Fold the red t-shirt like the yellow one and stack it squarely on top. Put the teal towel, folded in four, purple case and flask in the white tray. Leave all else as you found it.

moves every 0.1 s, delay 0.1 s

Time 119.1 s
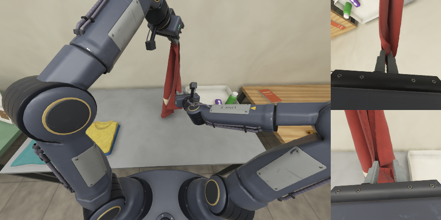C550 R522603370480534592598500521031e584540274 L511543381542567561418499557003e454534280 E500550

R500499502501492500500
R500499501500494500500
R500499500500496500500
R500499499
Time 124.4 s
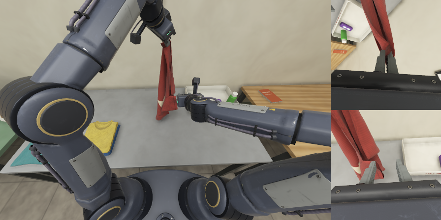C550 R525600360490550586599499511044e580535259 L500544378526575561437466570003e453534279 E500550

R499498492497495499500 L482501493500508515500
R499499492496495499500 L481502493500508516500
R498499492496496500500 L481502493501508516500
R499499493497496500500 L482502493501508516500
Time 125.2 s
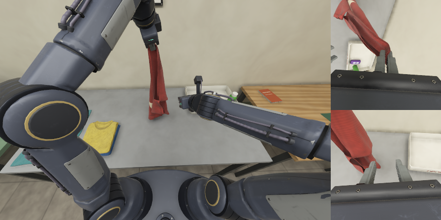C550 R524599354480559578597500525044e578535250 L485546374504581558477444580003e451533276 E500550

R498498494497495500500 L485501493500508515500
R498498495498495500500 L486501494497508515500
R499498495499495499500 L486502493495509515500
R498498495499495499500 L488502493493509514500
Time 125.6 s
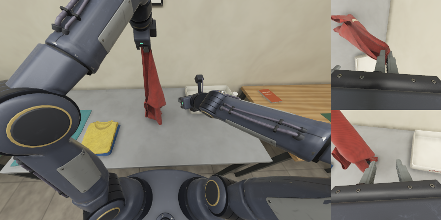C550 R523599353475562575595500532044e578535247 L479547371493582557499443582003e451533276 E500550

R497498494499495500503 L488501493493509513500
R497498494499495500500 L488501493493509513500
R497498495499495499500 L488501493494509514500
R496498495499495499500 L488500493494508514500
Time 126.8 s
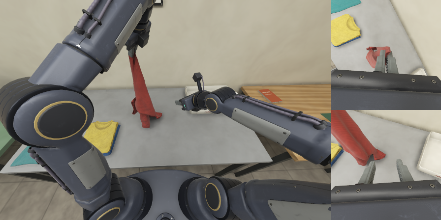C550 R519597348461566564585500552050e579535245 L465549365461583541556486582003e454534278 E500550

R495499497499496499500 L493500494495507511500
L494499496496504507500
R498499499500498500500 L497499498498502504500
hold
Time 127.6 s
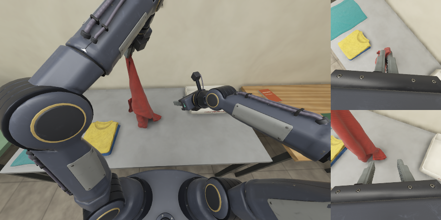C550 R517597347458566561582500557050e579535246 L462549363453579540565500576003e454533277 E500550

hold
hold
hold
hold
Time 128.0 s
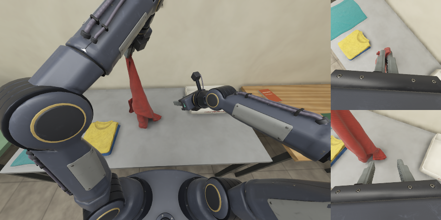C550 R517597347458566562582500557050e579535246 L462549363453579540565500576003e454533277 E500550

hold
hold
hold
hold
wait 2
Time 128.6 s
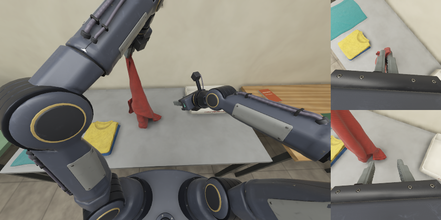C550 R517597347458566562582500557050e579535246 L462549363453579540565500576003e454533277 E500550

hold
hold
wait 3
R500500498 L500499499501499498500
R501501498 L499498500502498497500
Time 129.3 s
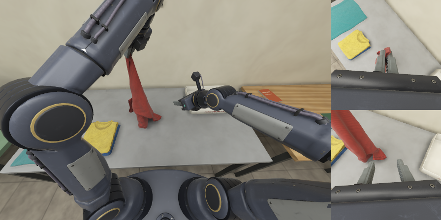C550 R517597347458566562582500557050e579535246 L462549363453579540564500576003e454533277 E500550

R503502497499499500500 L498496501504495494500
R505504496 L497495502505493491500
R506505495499498499500 L497494503506492488500
R506506494 L497494504507491487500
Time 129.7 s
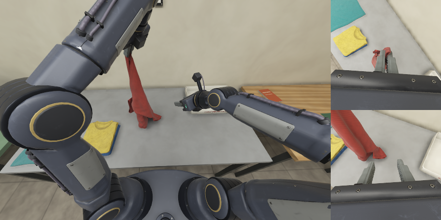C550 R519599346457567560582500558050e579535244 L462548364459581541558489581003e453533277 E500550

R507507494500498499500 L497494505508490486500
R507507494500498499500 L497494505508490486500
R507507494499498499500 L497493505508490486500
R507507494499498500500 L497493505508490487500
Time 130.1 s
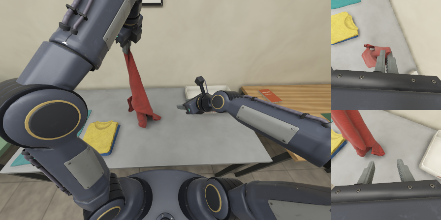C550 R522602344456568559580499560050e579535243 L461546367469584545542470586003e450533278 E500550

R507507494499498500500 L497494506508490486500
R507506495499498499500 L497495506508491486500
R507507494499498499500 L497495506508491486500
R506507494499498499500 L497495505507490487500
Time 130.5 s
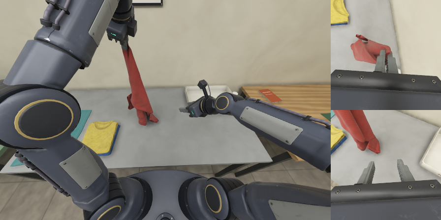C550 R525605342455569556578500563050e579536241 L459544370479584551521453586003e447533276 E500550

R507507494499498499500 L497496506508490486500
R507507494499498499500 L497496507508490486500
R507507493499498500500 L496496507508490486500
R507507494499498500500 L497497507508490486500
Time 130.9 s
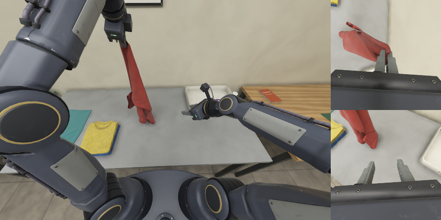C550 R528608340454571554576500565050e579536240 L458542373488581557498442582003e444533275 E500550

R507507494500498499500 L497498507505491486500
R506507494500498499500 L498499506502491485500
R506507494499498499500 L497499507501490484500
R506507493499498499500 L497499506501490484500
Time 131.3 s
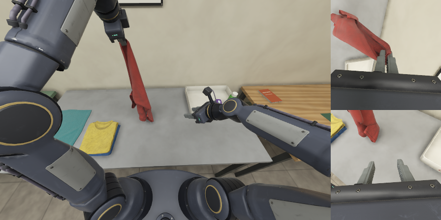C550 R531611338453571552574500567050e579536240 L457542377497579561474441576003e442533275 E500550

R506507493500498499500 L497499507501491484500
R507508493500498500503 L498498507501491484500
R507508494499498500500 L498499508501490484500
R506507494499498499500 L498499508501490484500
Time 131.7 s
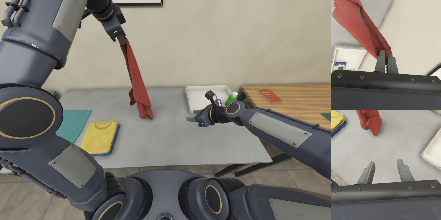C550 R534615335452572550572500570050e579536239 L456542380507578562451449570003e440534277 E500550

R506507493500498499500 L497499507501490484500
R506507492500498499500 L496498507501491485500
R507508493499498499500 L497499508500491484500
R506508493499498499500 L498499509500491484500
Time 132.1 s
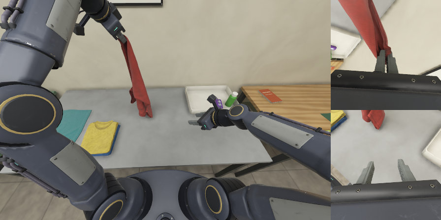C550 R536618333451573548570500572053e579536238 L455542384516575564431462561003e439534278 E500550

R506508493499498500500 L498499510501490484500
R506507493500498500500 L497498509501490485500
R507507493500498499500 L496498509501490484500
R506508493499498499503 L497499510501491484500
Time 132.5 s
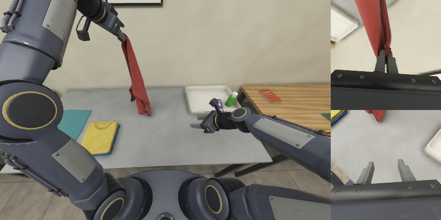C550 R539621330450573546567500574053e579536238 L454541389523571567416480550003e437535279 E500550

R505507494499498499500 L497499509501492486500
R505506494 L498499507501493488500
R504504495500499500500 L499499504500495491500
R502502497500499500503 L499499502500497495500
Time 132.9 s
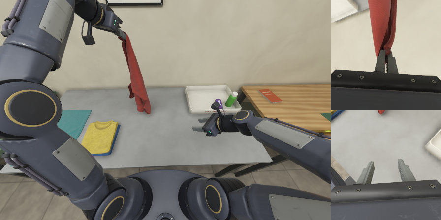C550 R541624328450574544566500575056e579536238 L453542392529565570409497540003e436535280 E500550

L499499501500498498500
hold
hold
hold
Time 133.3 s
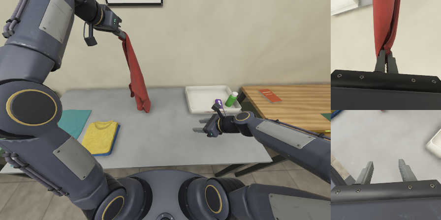C550 R542625328449574543565500576056e579536239 L453542393529564571408500538003e436535280 E500550

hold
R500500499
hold
hold
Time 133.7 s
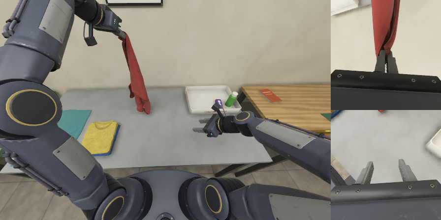C550 R542625328449574543565500576056e579536239 L453542393529564571408500538003e436535280 E500550

hold
hold
hold
hold
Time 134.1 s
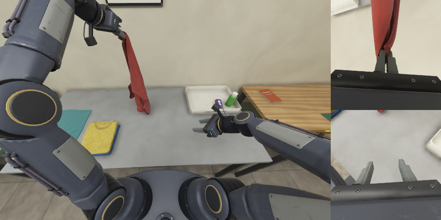C550 R542625328449574543565500576056e579536239 L453542393529564571408500538003e436535280 E500550

hold
hold
hold
hold
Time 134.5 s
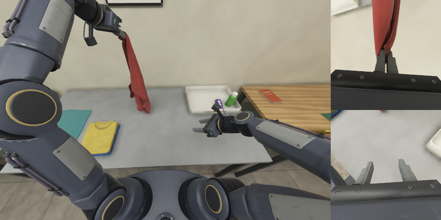C550 R542625328449574543565500576056e579536239 L453542393529564571408500538003e436535280 E500550

hold
hold
hold
hold
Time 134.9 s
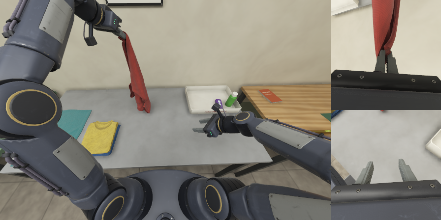C550 R542625328449574543565500576056e579536239 L453542393529564571408500538003e436535280 E500550

hold
hold
hold
hold
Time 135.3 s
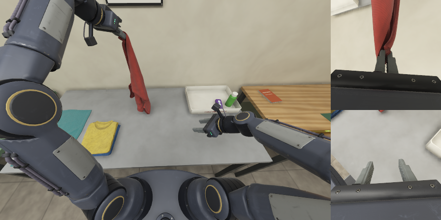C550 R542625328449574543565500576056e579536239 L453542393529564571408500538003e436535280 E500550

hold
hold
hold
hold
hold
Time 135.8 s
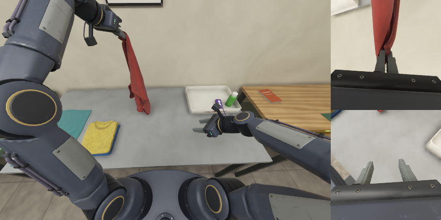C550 R542625328449574543565500576056e579536239 L453542393529564571408500538003e436535280 E500550

hold
hold
hold
hold
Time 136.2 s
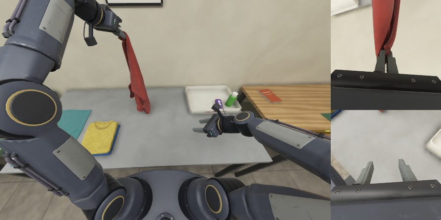C550 R542625328449574543565500576056e579536239 L453542393529564571408500538003e436535280 E500550

hold
hold
hold
hold
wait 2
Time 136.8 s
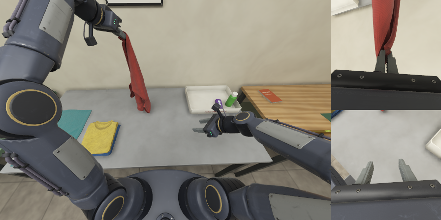C550 R542625328449574543565500576056e579536239 L453542393529564571408500538003e436535280 E500550

hold
hold
hold
hold
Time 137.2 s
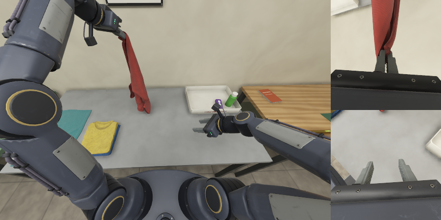C550 R542625328449574543565500576056e579536239 L453542393529564571408500538003e436535280 E500550

hold
hold
hold
hold
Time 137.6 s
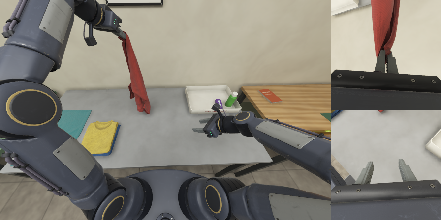C550 R542625328449574543565500576056e579536239 L453542393529564571408500538003e436535280 E500550

hold
L500502498
L500506498500501500500
L501513498500503500500
L502519497499504500500
L503524496499505501500
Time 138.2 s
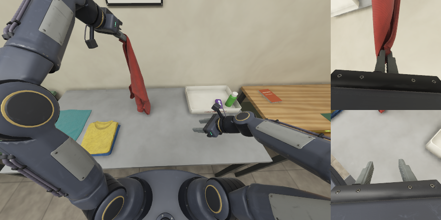C550 R542625328449574543565500576056e579536239 L453546393531565570409500541003e435535278 E500550

L503526495499506501500
L504528494498508501500
L504526492497509502500
L505526488497511503500
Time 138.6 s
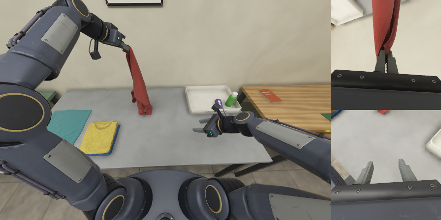C550 R542625328449574543565500576056e579536239 L455557391537567565413500549003e432535277 E500550

L507525485497514503500
L508525482496515503500
L508526479496515503500
L509524477496514503500
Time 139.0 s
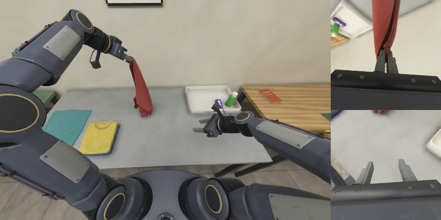C550 R542625328449574543565500576056e579536239 L458568385545572553424499565003e430535276 E500550

L509523475496514503500
L509520474497514503500
L509519473497514504500
L509518474497515504500
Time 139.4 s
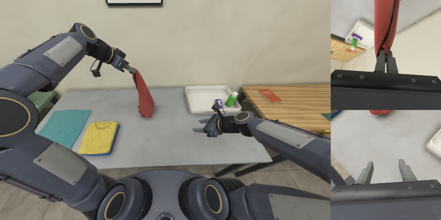C550 R542625328449574543565500576056e579536239 L462578375551576540439499579003e428535273 E500550

L509516475497515504500
L508515475498515504500
L508514474499514505500
L509514473499514505500
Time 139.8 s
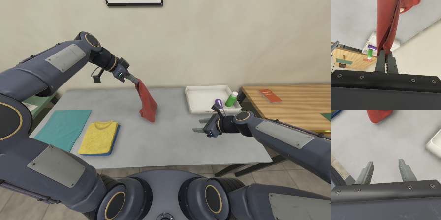C550 R542625328449575543565500576056e579536239 L465585365553581526458498591003e427535271 E500550

L509513473499515505500
L509512472498515505500
L509512471498515505500
L509511470499515505500
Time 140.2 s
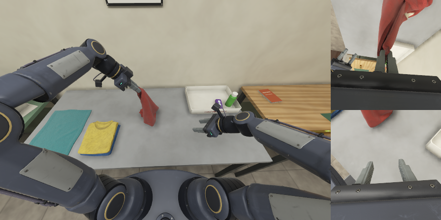C550 R542625328449575543565500576056e579536239 L469591354551585514478498598003e426534268 E500550

L509510471499514504500
L509509470499514504500
L510508470499514505500
L509506472499513505500
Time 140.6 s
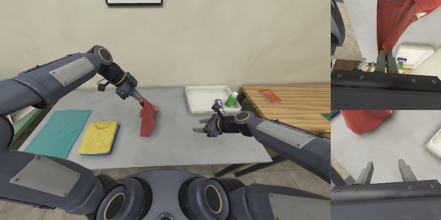C550 R542625328449575543565500576056e579536239 L473595342547588502499498600003e425534265 E500550

L507504476499511504500
L505503483499508502500
L503501489499505501500
L501500494
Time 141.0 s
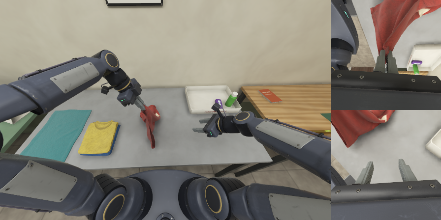C550 R542625328449574543565500576056e579536239 L476597333542590495514499599003e425534263 E500550

hold
hold
hold
hold
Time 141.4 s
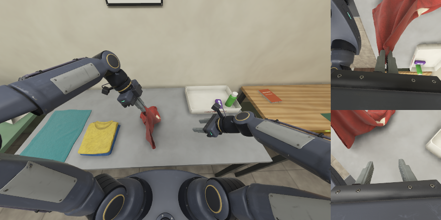C550 R542625328449574543565500576056e579536239 L476597332542591494515500599003e425534263 E500550

hold
hold
hold
hold
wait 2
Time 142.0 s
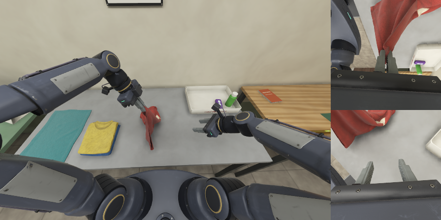C550 R542625328449574543565500576056e579536239 L476597333542591494514500599003e425534263 E500550

hold
hold
hold
hold
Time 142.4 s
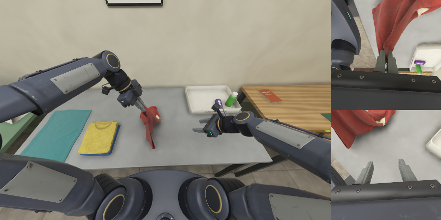C550 R542625328449574543565500576056e579536239 L476597333542591494514500599003e425534263 E500550

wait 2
R496501498
R491505496500499499497
R483510494499499499500
R475514492499499499500
R469518491499499498500
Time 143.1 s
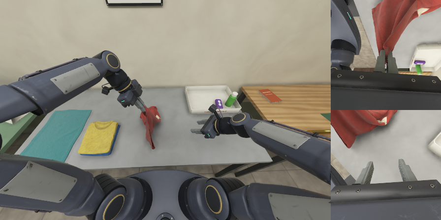C550 R536628327450575542564500576053e580536242 L476597333542591494514500599003e425534263 E500550

R467520490499498498500
R466521489499498498500
R467520490499498499500
R469519490499499499497
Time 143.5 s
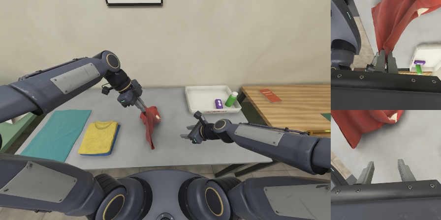C550 R523637323451578540563500578053e579535255 L476597333542591494514500599003e425534263 E500550

R471519491498499498500
R472518490498498498500
R473517491499498498496
R474516492499498499500
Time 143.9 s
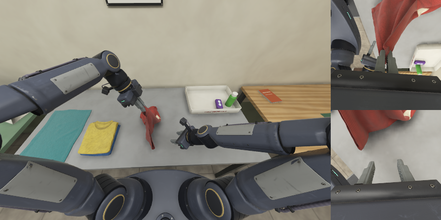C550 R510645319452580537561500579049e576536273 L476597333542591494514500599003e425534263 E500550

R474516492499498499500
R476516493499499499500
R478515493499499498497
R479515493499498498500
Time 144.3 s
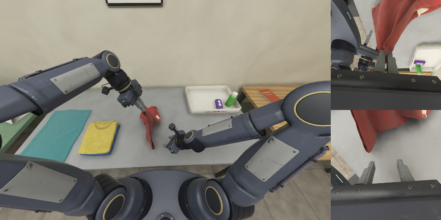C550 R500653316453582534559500581046e571541290 L476597332542591494514500599003e425534263 E500550

R480515493
R481515494
R482514495501500502500
R483514495502499503500
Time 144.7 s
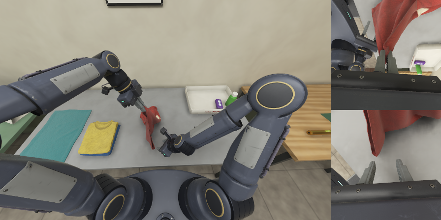C550 R491659314454583533558500581046e563549304 L476597332542591494514500599003e425534263 E500550

R484512495503499504500
R486509497502500503500e491524525
R488507499501500502500e491518518
R489506502501500501500e490512512
